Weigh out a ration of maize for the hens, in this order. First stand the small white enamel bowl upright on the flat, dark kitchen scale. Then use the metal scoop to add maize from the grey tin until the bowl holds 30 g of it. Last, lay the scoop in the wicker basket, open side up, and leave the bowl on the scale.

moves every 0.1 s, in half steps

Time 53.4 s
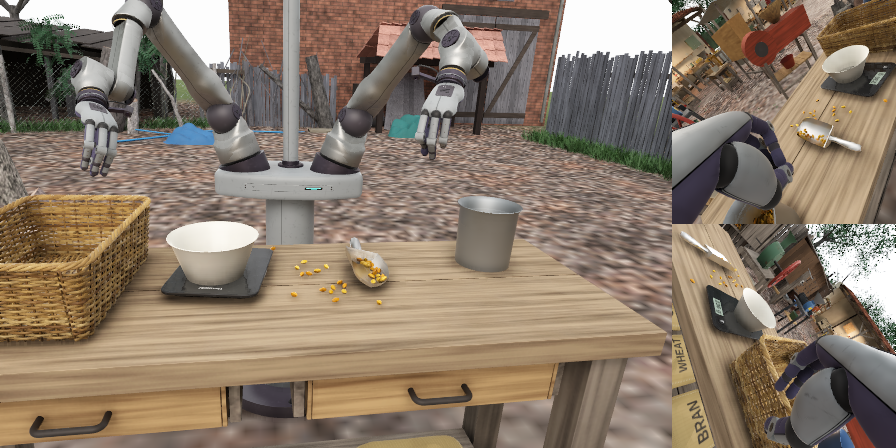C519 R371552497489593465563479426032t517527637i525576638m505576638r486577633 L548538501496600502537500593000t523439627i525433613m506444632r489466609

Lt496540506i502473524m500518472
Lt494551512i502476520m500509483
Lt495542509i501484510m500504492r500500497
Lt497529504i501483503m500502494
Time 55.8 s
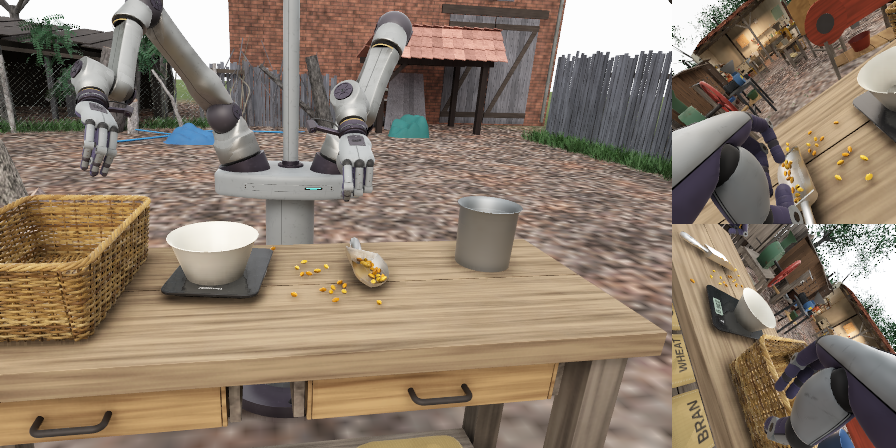C519 R371552497489593465563479426032t517527637i525576638m506576638r486577633 L503565479500599486484514598006t517470612i525430613m505464598r489470587

L418588470512484501500t500497500i500504499m500501498r500500499
L426582476512486499500t499501501i500498502m500499502r500499502
L438570481508488499500i500498501
L457550487504492500500t500501500
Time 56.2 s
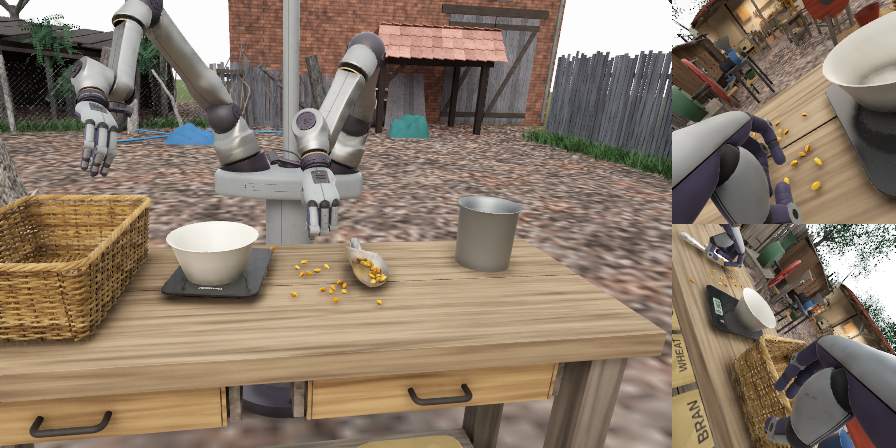C519 R371552497489593465563479426032t517527637i525576638m506576638r486577633 L487583474501600495473505596005t517468613i525430614m506464598r489469588

L473532494502496500500
L488514497502498500500
hold
hold
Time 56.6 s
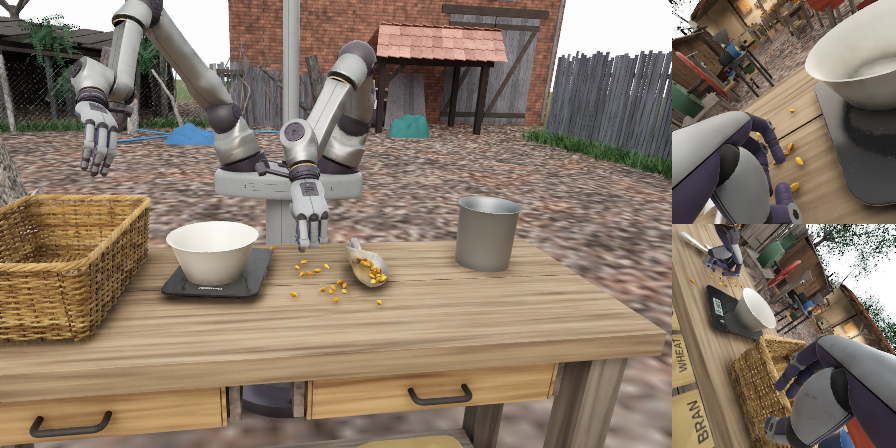C519 R371552497489593465563479426032t517527637i525576638m505576638r486577633 L483588474501600497471504596006t517469613i525429614m506463598r489469588

hold
hold
hold
hold
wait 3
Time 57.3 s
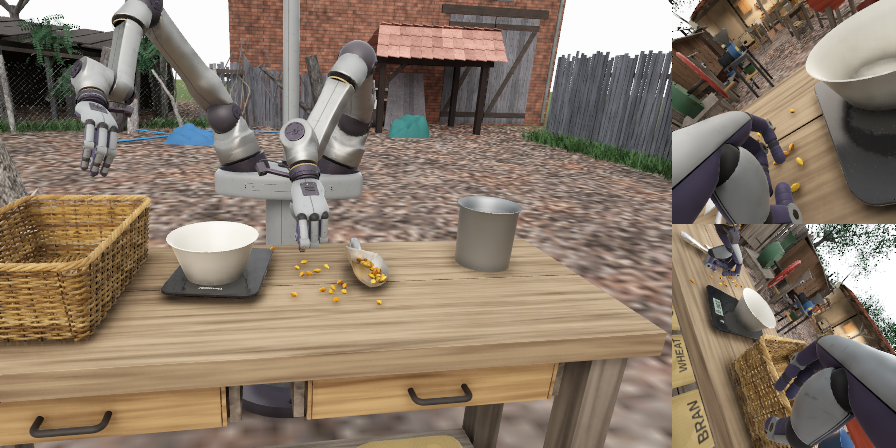C519 R371552497489593465563479426032t517527637i525576638m505576638r486577633 L483588473501600496471504596006t517469613i525429614m505463598r489469588

L502514502
L504526504
L504536504
L502536504
